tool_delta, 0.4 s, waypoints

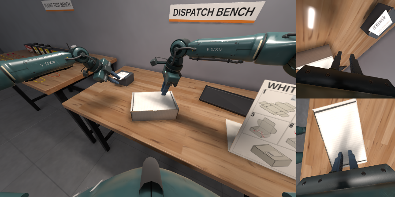R 79 296 408, -20 98 6, -4 -7 100, 18. L -180 287 507, 51 77 39, 9 -50 86, 26. Base. Head 1 40. Camera 1214, 0 64 76, 100 0 0

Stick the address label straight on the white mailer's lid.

R454537485510512501494 L580563513478511531509 B500500500 E500500
